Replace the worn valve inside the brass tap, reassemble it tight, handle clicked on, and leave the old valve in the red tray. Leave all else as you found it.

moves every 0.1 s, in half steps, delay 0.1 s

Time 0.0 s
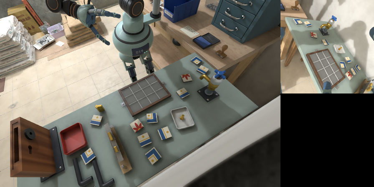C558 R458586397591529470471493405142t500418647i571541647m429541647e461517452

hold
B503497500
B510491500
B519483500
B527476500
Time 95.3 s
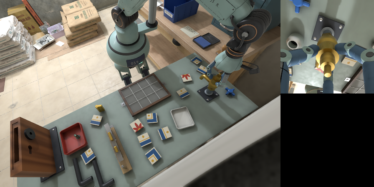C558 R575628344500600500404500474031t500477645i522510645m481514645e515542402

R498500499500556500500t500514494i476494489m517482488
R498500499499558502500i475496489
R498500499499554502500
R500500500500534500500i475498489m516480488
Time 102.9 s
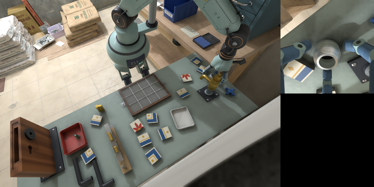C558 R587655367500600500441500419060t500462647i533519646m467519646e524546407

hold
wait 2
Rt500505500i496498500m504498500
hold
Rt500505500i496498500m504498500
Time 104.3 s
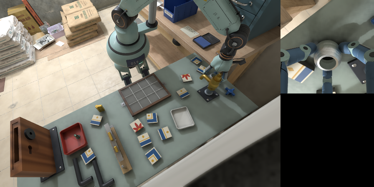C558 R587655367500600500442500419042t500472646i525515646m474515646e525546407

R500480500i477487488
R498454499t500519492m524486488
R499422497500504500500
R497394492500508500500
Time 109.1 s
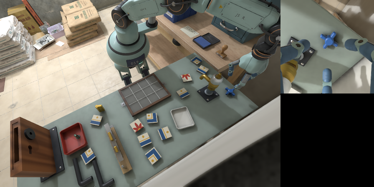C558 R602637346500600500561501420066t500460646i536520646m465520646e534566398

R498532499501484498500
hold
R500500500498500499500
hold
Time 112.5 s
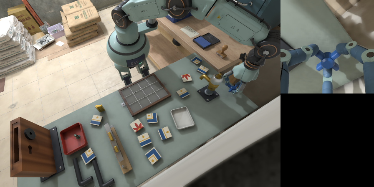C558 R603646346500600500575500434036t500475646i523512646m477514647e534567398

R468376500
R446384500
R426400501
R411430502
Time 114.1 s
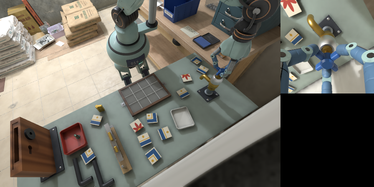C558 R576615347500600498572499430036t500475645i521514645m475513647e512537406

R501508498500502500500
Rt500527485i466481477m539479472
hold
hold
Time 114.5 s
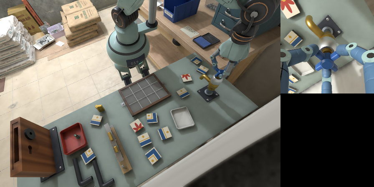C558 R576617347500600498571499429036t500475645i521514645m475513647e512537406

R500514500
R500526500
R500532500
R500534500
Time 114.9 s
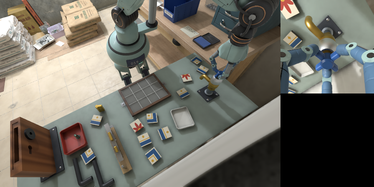C558 R576619347500600498571499430036t500475645i521513645m475514646e513538405

R500534500t500528485i466479476m538479474
hold
hold
R501520498
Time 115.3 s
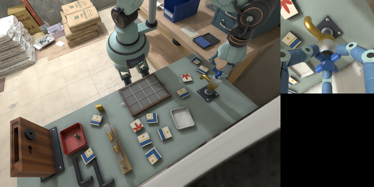C558 R576620347501600497571497429035t500476645i521513645m475514645e513538405

R501510498
R501502498
R501496498
R500496500
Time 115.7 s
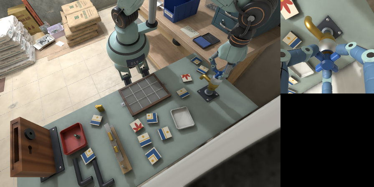C558 R576619347500600498571499429036t500476645i521512645m475514646e513538405

R500496500
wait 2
R500498500t500515494i481489491m521488491
Rt500501500i499500500m501500500
R500500500t500498500i502501500m498501500
Rt500496500i503502500m497502500
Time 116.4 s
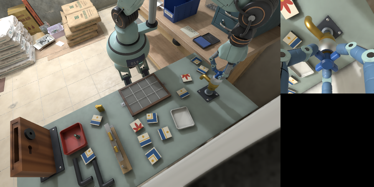C558 R576619347500600498571499429040t500473646i523513646m473515646e513538405

R500500500t500489500i510505500m492505500
R500496500t500480500i517510500m485510500
R500478500t500485500i514508500m489507500
R499452502498500499500t500492500i508505500m494504500
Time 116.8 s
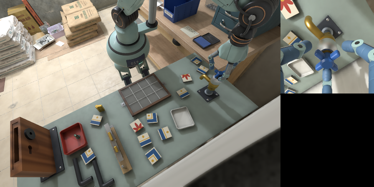C558 R576618347500600498571499430066t500459646i534520646m464521647e513538405

R495426507495500496500
R486408514489500489500
R466408532479500477500
R446420550470498467500
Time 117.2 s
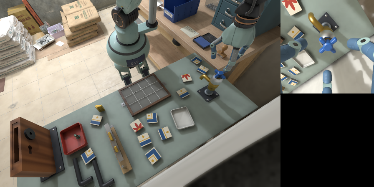C558 R574602349506599492571490430074t500455646i539523646m461523646e508532410

R428440568462498459500
R420462578461500457500
R417486581468500466500
R423504575479498477500
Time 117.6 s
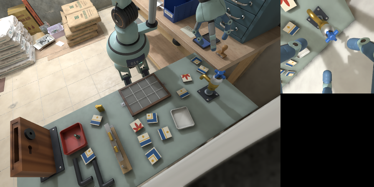C558 R559590363535587465562451439074t500455646i539523646m461523646e478513436

R447520554
R468528533499500497500
R486522514
hold
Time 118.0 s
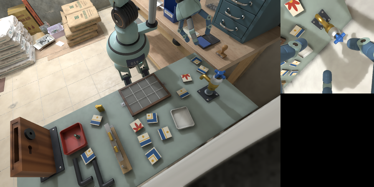C558 R549594373542581460558442443074t500455646i539523646m461523646e461512450

hold
hold
hold
hold
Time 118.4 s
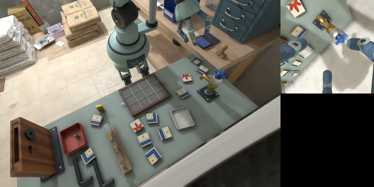C558 R549594373541582460558442443074t500455646i539523646m461523646e460512450

hold
hold
hold
hold
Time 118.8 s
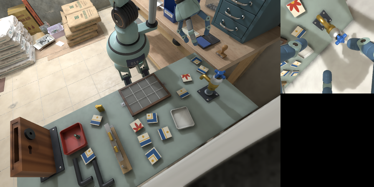C558 R549594373541582460558443443074t500455646i539523646m461523646e460512450

done
